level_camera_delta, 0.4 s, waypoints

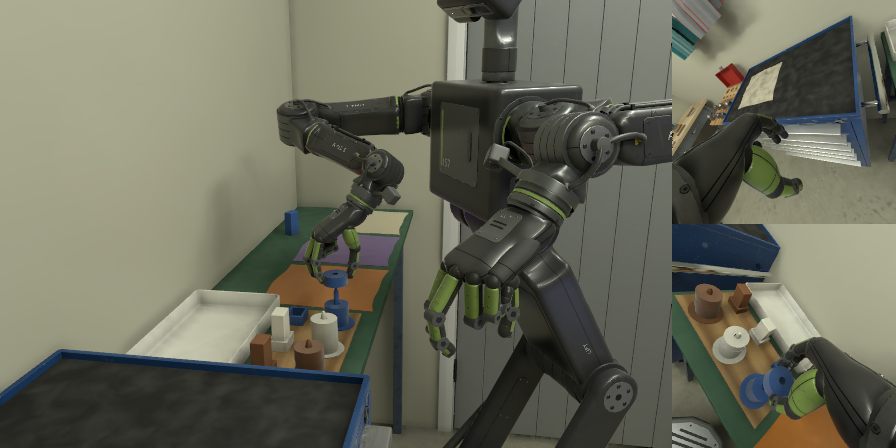R -12 422 1111, 0 100 0, -97 0 -25, 41, tips 15 18 124, 24 74 125, 7 74 125, -10 42 56, -22 42 51. L 141 295 592, -1 100 0, 91 1 42, 64, tips 15 -7 125, 24 -86 125, 6 -86 125, -10 -40 66, -22 -39 60. Base. Camera 532, -1 28 96, 100 2 0

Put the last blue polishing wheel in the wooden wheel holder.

R500511500500500500485t501514498i500494499m500492498r500500500l500500500 L500500500500500500500t500500500i500500500m500500500r500500500l500500500 B500500500
